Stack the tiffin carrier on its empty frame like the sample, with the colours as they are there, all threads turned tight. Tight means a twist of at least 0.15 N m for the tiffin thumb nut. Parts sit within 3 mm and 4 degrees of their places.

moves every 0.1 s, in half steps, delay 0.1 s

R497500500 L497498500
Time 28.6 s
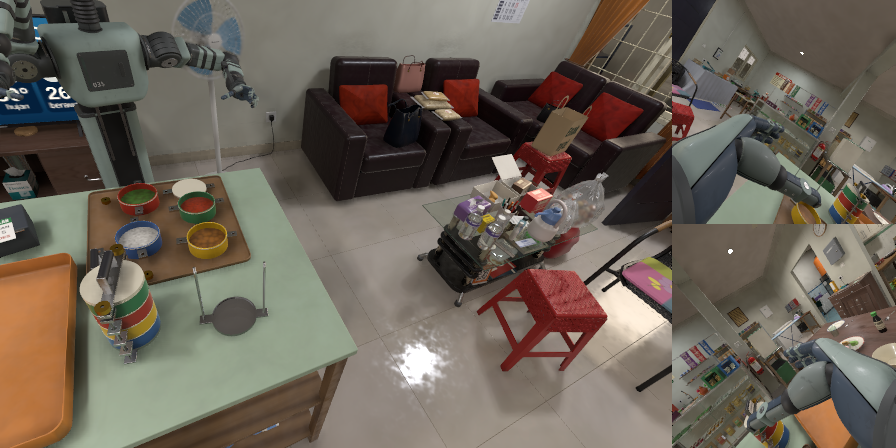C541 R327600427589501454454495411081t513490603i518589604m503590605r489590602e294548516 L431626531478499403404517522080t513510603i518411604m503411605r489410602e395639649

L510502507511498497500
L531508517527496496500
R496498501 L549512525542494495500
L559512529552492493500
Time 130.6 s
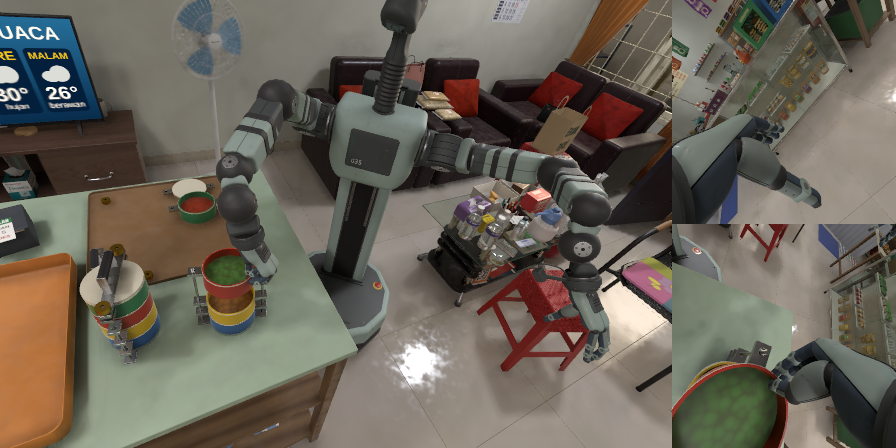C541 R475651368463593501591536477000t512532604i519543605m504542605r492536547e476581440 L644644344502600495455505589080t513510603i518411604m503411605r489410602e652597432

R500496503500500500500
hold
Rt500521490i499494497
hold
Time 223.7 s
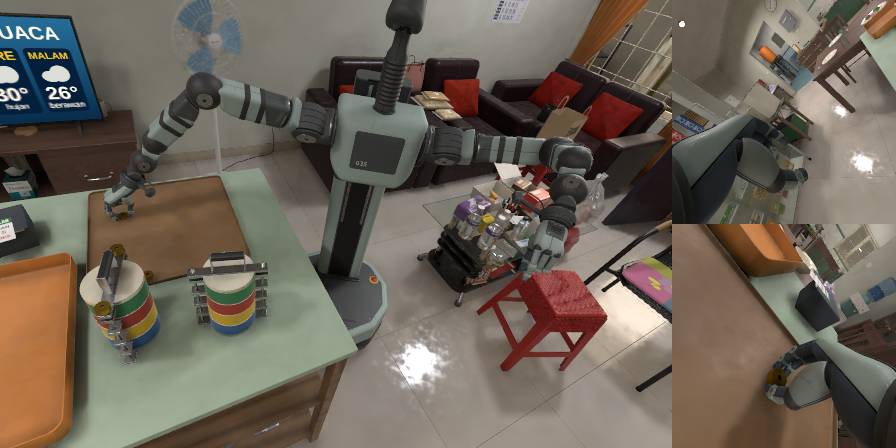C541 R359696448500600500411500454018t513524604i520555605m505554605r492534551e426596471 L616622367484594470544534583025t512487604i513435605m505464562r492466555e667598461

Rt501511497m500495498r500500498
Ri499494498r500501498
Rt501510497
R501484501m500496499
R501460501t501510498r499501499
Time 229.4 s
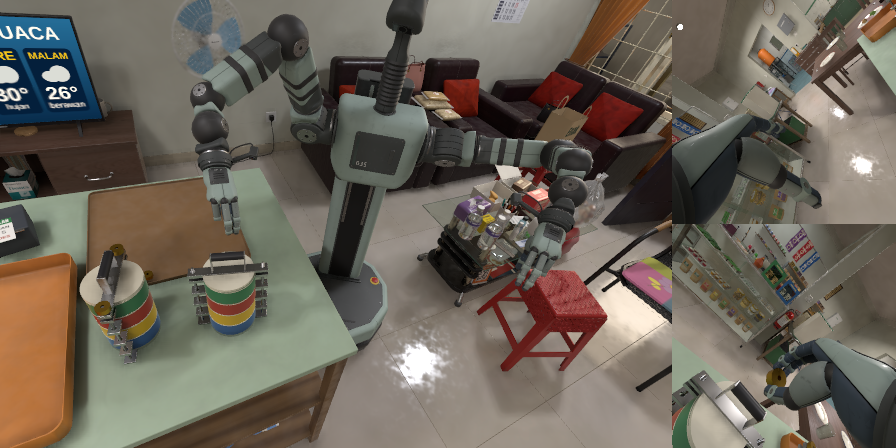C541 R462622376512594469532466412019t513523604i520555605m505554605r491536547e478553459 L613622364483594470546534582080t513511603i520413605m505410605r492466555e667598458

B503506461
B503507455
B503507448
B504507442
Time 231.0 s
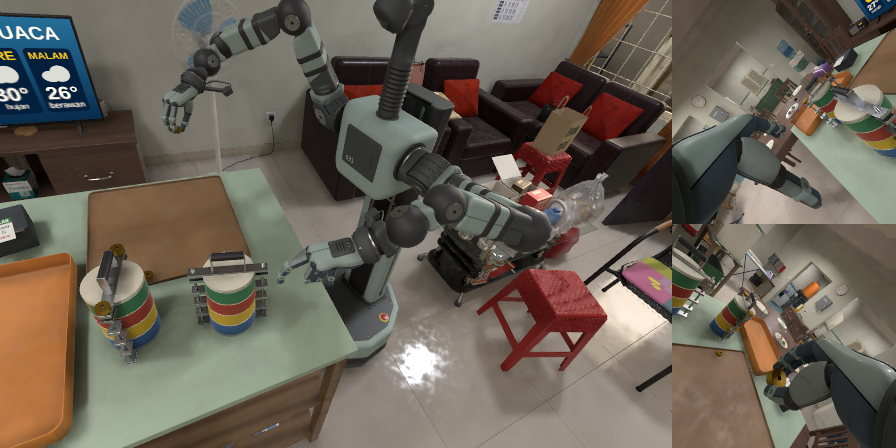C541 R406622468485594470457466416019t513523604i520555605m505554605r491536547e477553511 L499622349467594492591534522080t513511603i520413605m505410605r492466555e607598375

B505509431
B504508436
B504508441
B503507447
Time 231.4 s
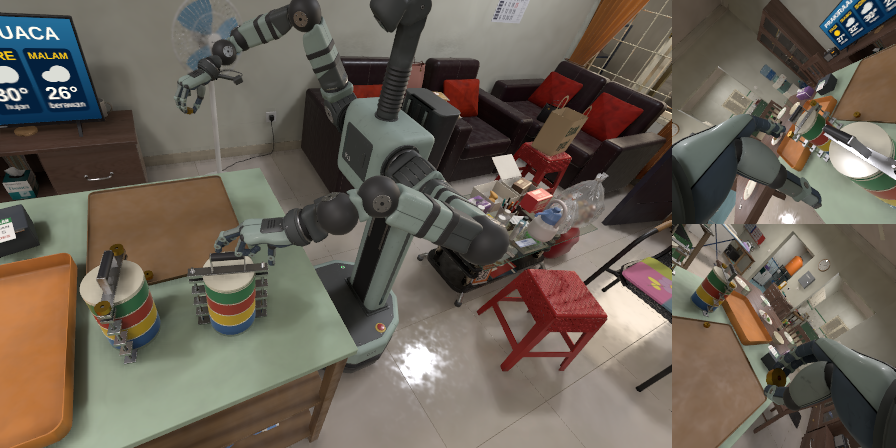C541 R405622496479594473441466427019t513523604i520555605m505554605r491536547e483553523 L471622360466594500594534502080t513511603i520413605m505410605r492466555e581598362

B503506454
B503505461
B502504468
B501503475
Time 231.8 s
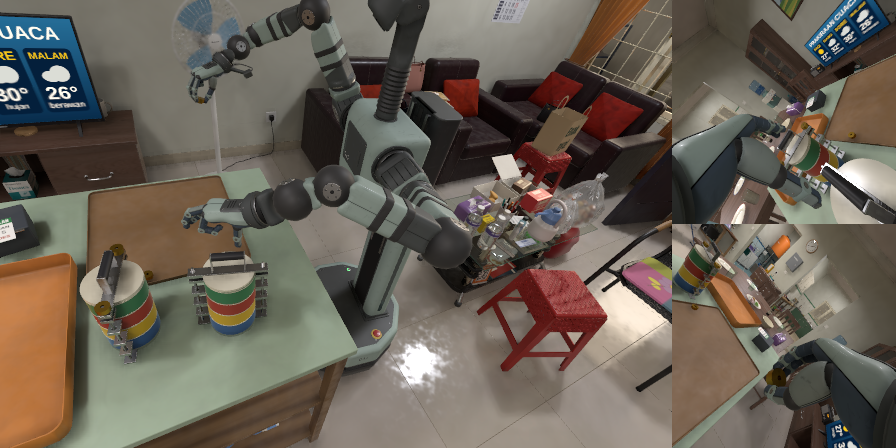C541 R407621514476594476431466436019t513523604i520555605m505554605r491536547e489553531 L455622371466594504593534489080t513511603i520413605m505410605r492466555e563598357

B501502483
B501501491
hold
hold
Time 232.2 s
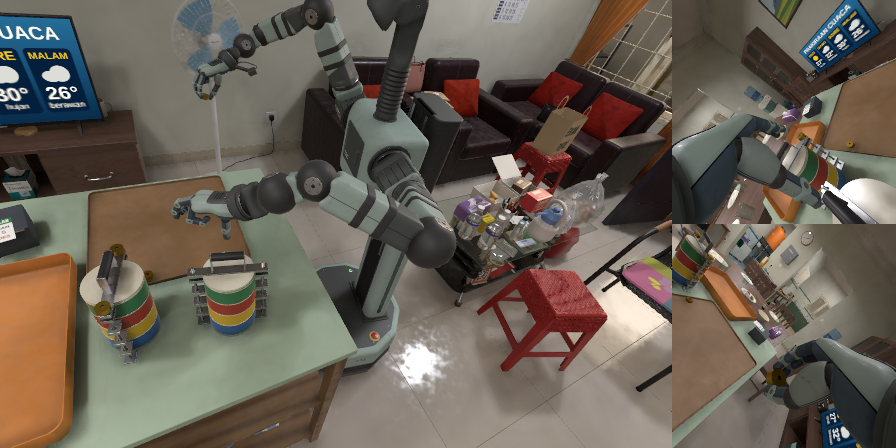C541 R409621520475594478428466439019t513523604i520555605m505554605r491536547e492553534 L450622375466594506593534485080t513511603i520413605m505410605r492466555e555598356

hold
hold
L486512508500498497500t500496501i500501500m500502500
L466530517500494494500t500493501i500505500m500505500
L447544523499490490500t500490501i500507500m500508500
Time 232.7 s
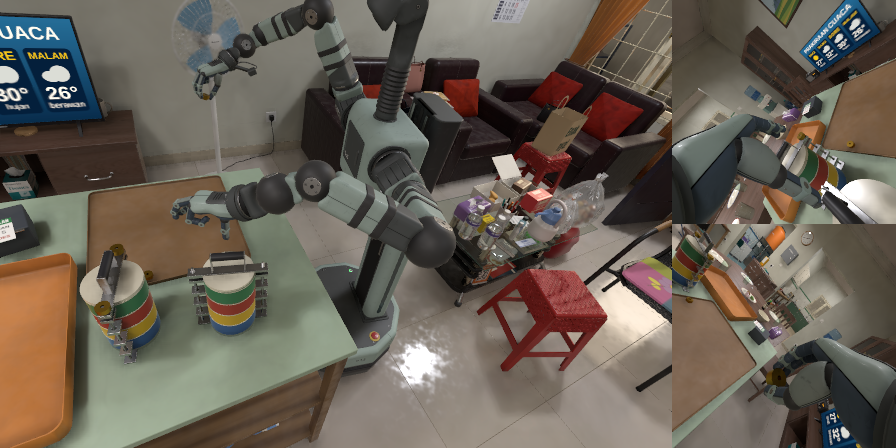C541 R409621520475594478428466439019t513523604i520555605m505554605r491536547e492553534 L448623375467594506593534486080t513510603i520414605m505411605r492466555e554597357

L436554529497488489500t500489501i500508499m500510500
L433564532499488487500m500511500
L435570530500488489500t500495499i500506499m500511500
L437572528500486489500t499496498m500505500
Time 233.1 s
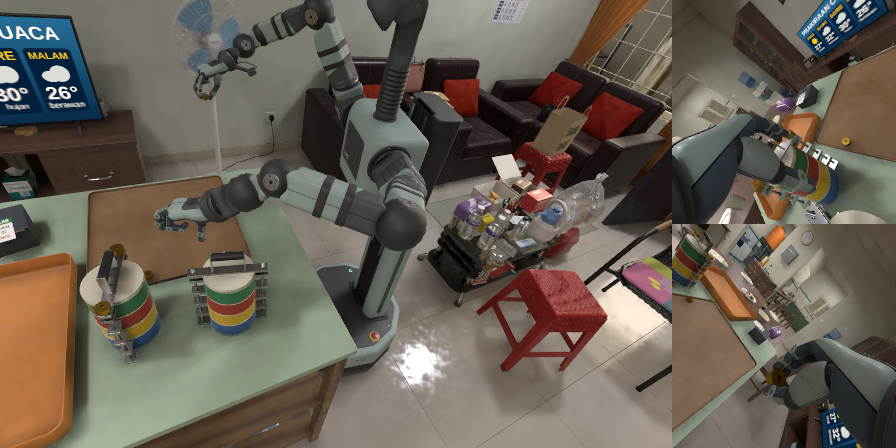C541 R408622520475594478428466439019t513523604i520555605m505554605r491536547e492553534 L435636381475597502597525493061t513497606i519425605m505422605r492466555e538592361

L439574526500486489500t499494499i500505500m500505500
L442574526500486489500t500497500m500504500
L442576526500488489500i500501500m500501500e412526547
L442578526500488489500t500495500i500503500m500503500e412538553
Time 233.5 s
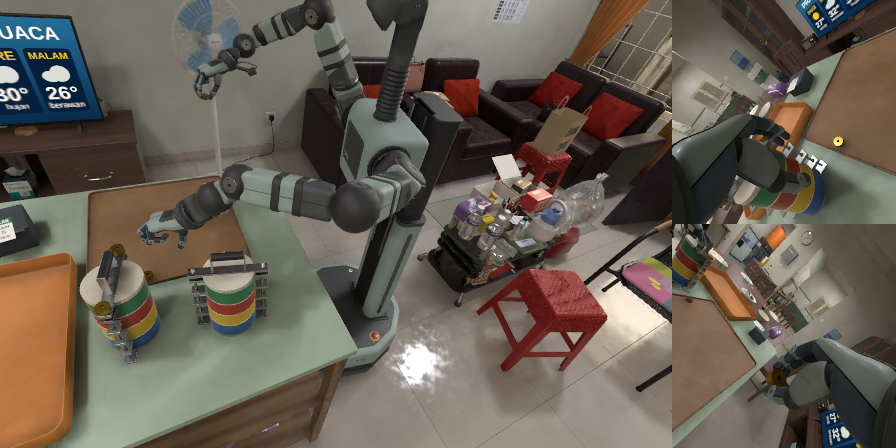C541 R408622520475594478428466439019t513523604i520555605m505554605r491536547e492553534 L419655387486599500599514505049t513492605i519430605m505430605r492466555e515595372

L443578525502486487500t500499500i501501500m500501500e414542561
L445578523502486487500t500498500i500502500m500502500e419544571
L446578522500488489500t500501500i501500500m500499500e421554580
L456574518499490490500m500499500e438562574
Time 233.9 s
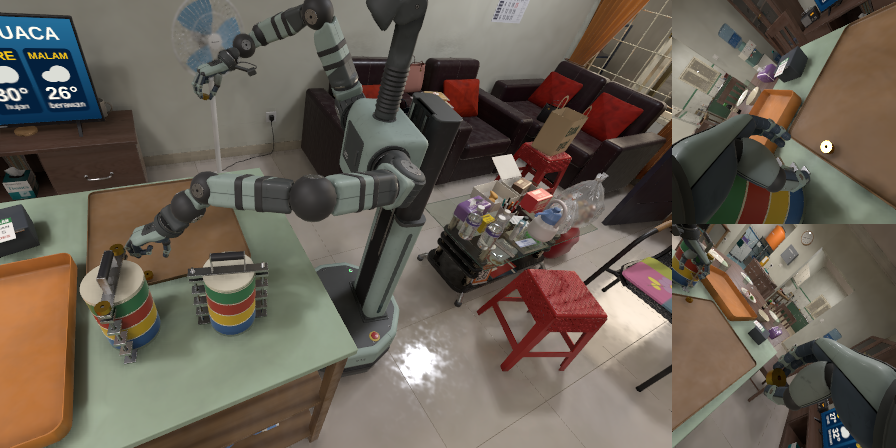C541 R408622520475594478428466439019t513523604i520555605m505554605r491536547e492553534 L408671392495600501599505514045t513490605i520432605m505432605r492466555e501602382

L469570514500492494500i500499500
L486558506
L500544500
L504522499500500500500
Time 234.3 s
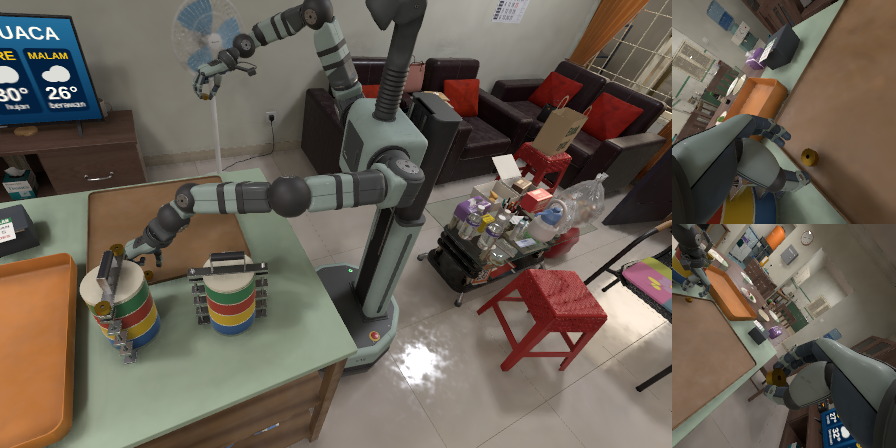C541 R408622521475594478428466439019t513523604i520555605m505554605r491536547e492553534 L400687395500600500598500519047t513490605i520431605m505431605r492466555e491614395

L504506499
hold
hold
hold
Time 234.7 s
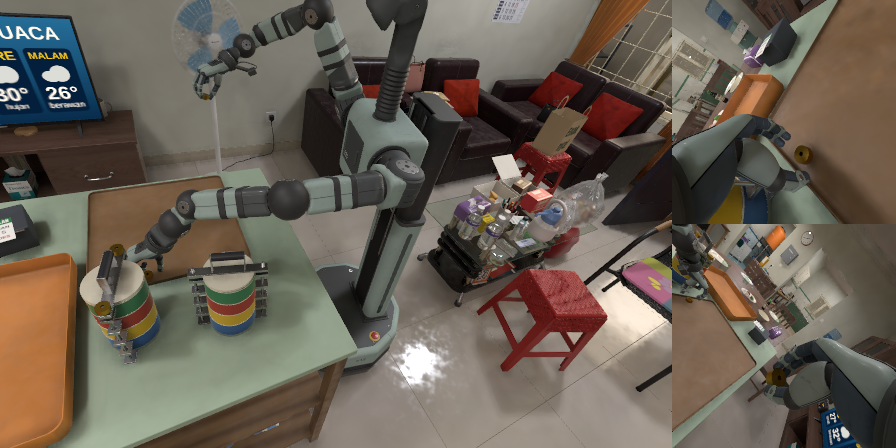C541 R408622520475594478428466439019t513523604i520555605m505554605r491536547e492553534 L400690395500600500598500519047t513490605i520431605m505431605r492466555e490616396

hold
L500512500t500497500i500504500m500504500
L499526501499500501500t500493500i500507500m500507500
L500530503t500490500i500510500m500510500
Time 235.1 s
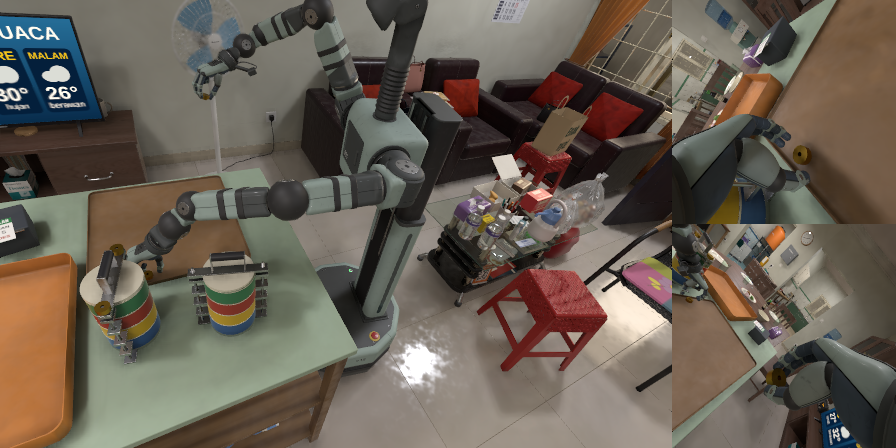C541 R408622520475594478428466439019t513523604i520555605m505554605r491536547e492553534 L400693395500600500598500519041t513488605i520434605m505434605r492466555e490618397

L503524500t500489500i500511500m500511500
L503514500t500498500i500501500m500501500
Lt501491498i499504499m500504499r500500499
Lt501484495i499509498m500508497r500500497
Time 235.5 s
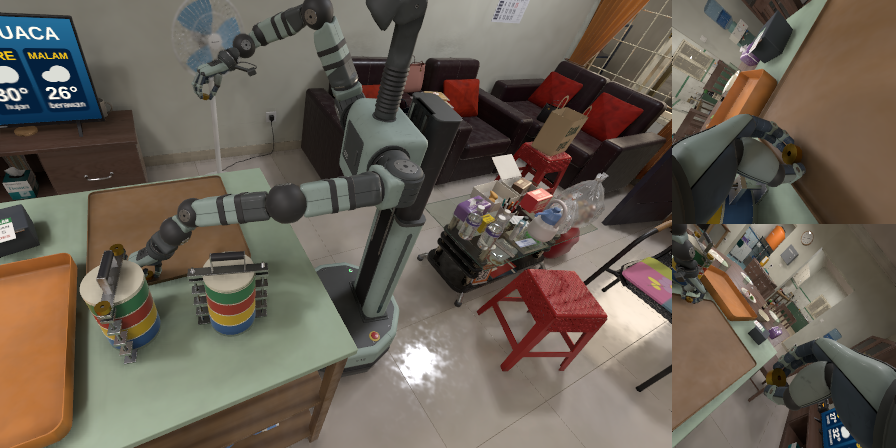C541 R408622520475594478428466439019t513523604i520555605m505554605r491536547e492553534 L400696396500600500598500519026t513480605i520442605m505441605r492466555e489620398

Lt502479493i499512497m500512496
Li499511497
Li499511497r500500498
Lr500500498
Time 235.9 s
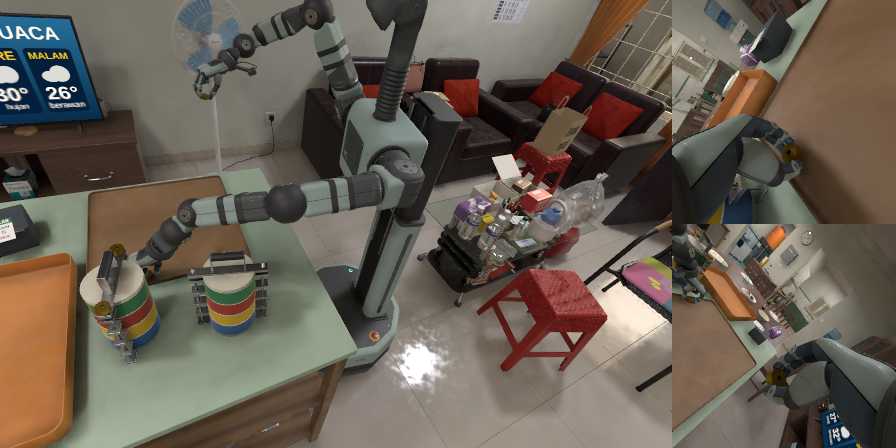C541 R408622520475594478428466439019t513523604i520555605m505554605r491536547e492553534 L400696396500600500598500519017t513475603i520444605m506446604r492466552e489621398

Lr500500498
Lt502484495r500500498
hold
Lt502485495i498510497m499507498r500499498
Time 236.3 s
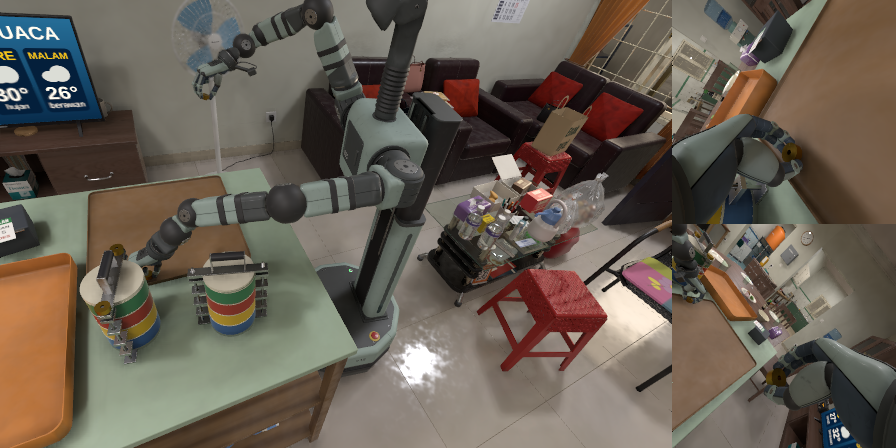C541 R408622520475594478428466439019t513523604i520555605m505554605r491536547e492553534 L400696396500600500598500519017t513475604i520445605m506446604r492466549e489621398

Lt502486495i498509497m499506498
Lt502487496
R503500497500498500500 Li499508498m500505498r500499499
R499508490501494499500
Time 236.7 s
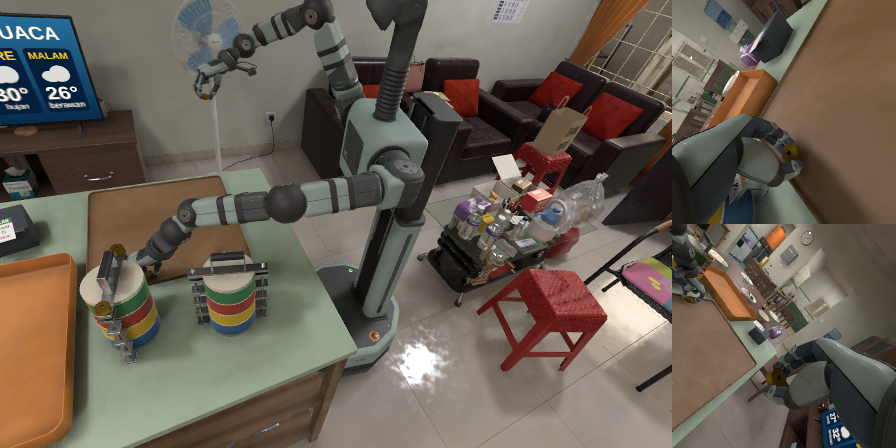C541 R408622520475594477429466439019t513523604i520555605m505554605r491536547e492553534 L400696395500600500598500519017t513475604i520445605m505446604r492465548e489621398

R495518483501486499500e476516518 Lr500499499
R490526476503478497500e470522532
R489534469504474496500e461530535
R486536463506468497500e456538535
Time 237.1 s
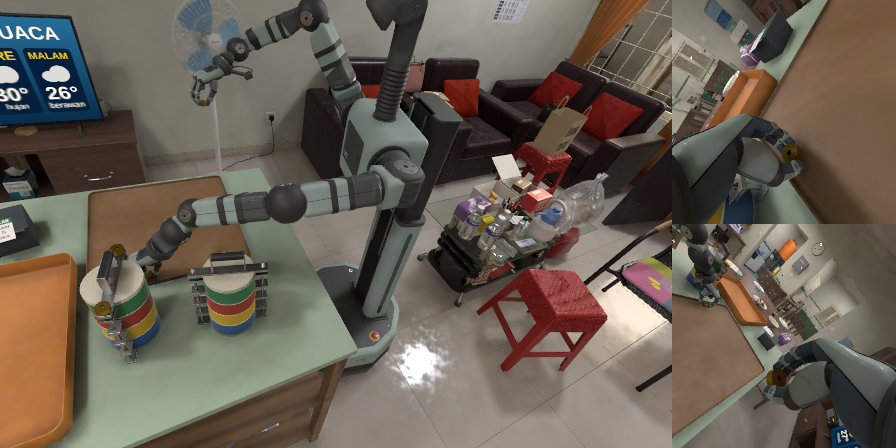C541 R406628515481595476438470428019t513523604i520555605m505554605r491536547e486558540 L400696396500600500598500519017t513475604i520444605m505446604r492464547e489621398

R485536456506464497500e452546533 Lt501488497
R485534453507462496500e449552531 Lm500504499
R488530453507462496500e449556525
R488524453509462497500e450558518
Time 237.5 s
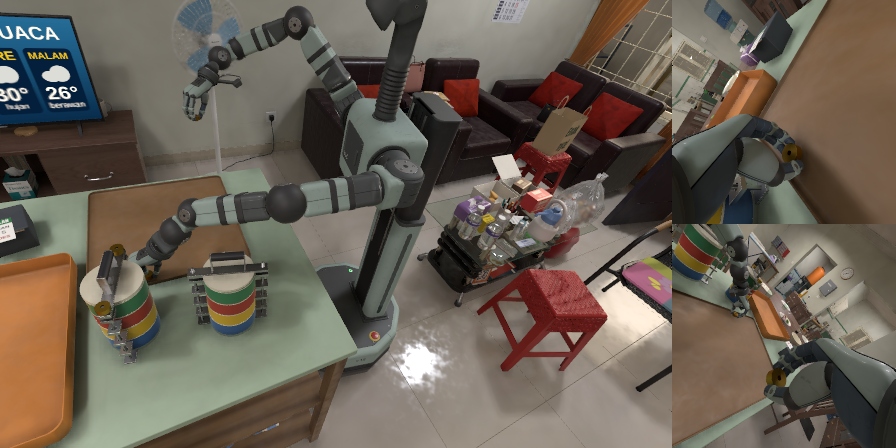C541 R403636505491597477461475411019t513523604i520555605m505554605r491536547e476568546 L399696396500600500598500519018t513476604i520445605m505446605r492464547e489621398

R489518455509462497500e453560509 L506498500
R492514455509464497500e456560501
R495510455508466500500e460556494 Lt502489497i499507498
R496504456508466500500e465554484
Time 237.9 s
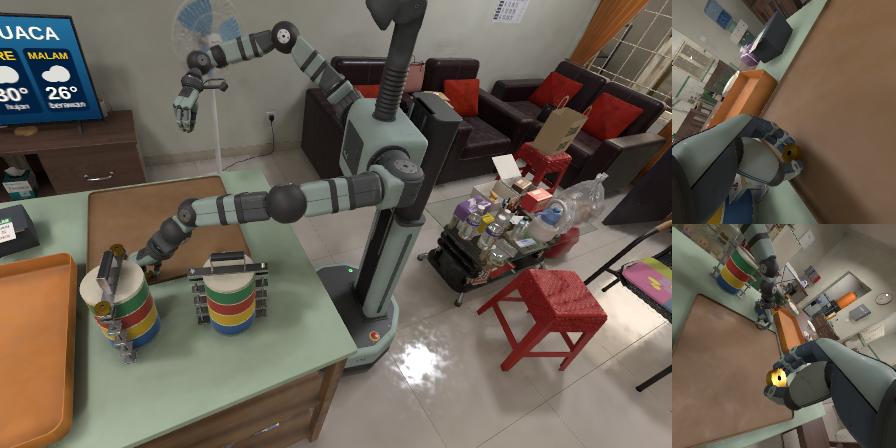C541 R400639496498598482484482403019t513523604i520555605m505554605r491536547e469577548 L400696396500600500598500519018t513476604i520445605m505446605r492464547e489620398

R499498456510466502500e464548474
R502492456510464502500e472542463
R506486458513464502500e475536452
R510482468513466502500e482526447
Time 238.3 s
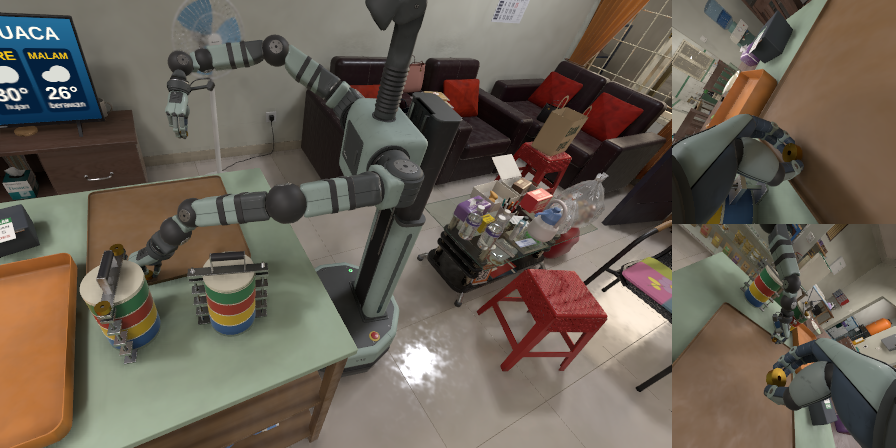C541 R399639486501600491514491401019t513523604i520555605m505554605r491536547e461588540 L400696396500600500598500519018t513476604i520445605m505446605r492464547e489620398

R514478475511470503500e488516450
R516476485508476503500e493506459
R514480492508482503500e498502466
R513484496506486503500e499502473
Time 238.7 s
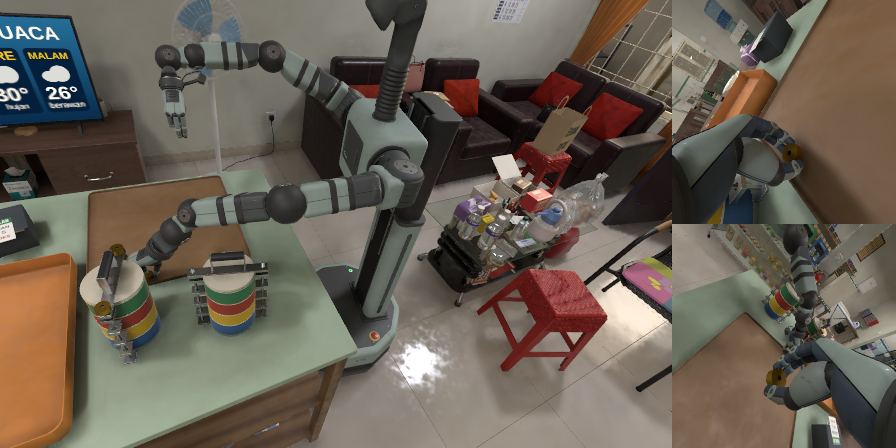C541 R401635483501600497531497405019t513523604i520555605m505554605r491536547e460588534 L400696395500600500598500519018t513476604i520445605m505446605r492464547e489620398

R508488500504492501500
hold
hold
hold
